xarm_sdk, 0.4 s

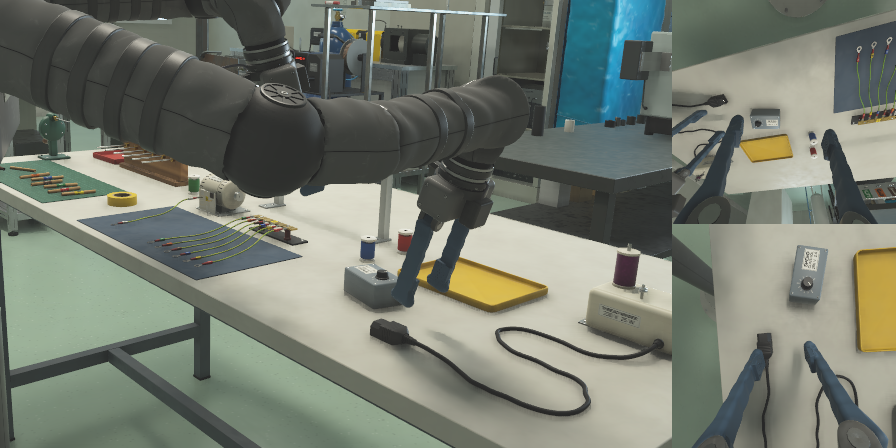R 614 -183 74, -13 28 -95, 87 49 2, 63. L 486 0 190, 29 6 -96, -4 100 5, 121. Camera 190 -1086 418, 30 92 -26, 95 -30 5
right.set_servo_cartesian([614.2, -183.2, 73.7, 178.5, -17.8, 120.1])
right.set_gripper_position(429)
left.set_servo_cartesian([485.8, 0.2, 189.8, 176.8, 16.9, -178.5])
left.set_gripper_position(829)

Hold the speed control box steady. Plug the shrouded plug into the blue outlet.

right.set_servo_cartesian([596.8, -215.6, 69.7, 179.4, -27.4, 116.5])
right.set_gripper_position(409)
left.set_servo_cartesian([563.7, -29.9, 111.4, 179.0, 27.0, -171.0])
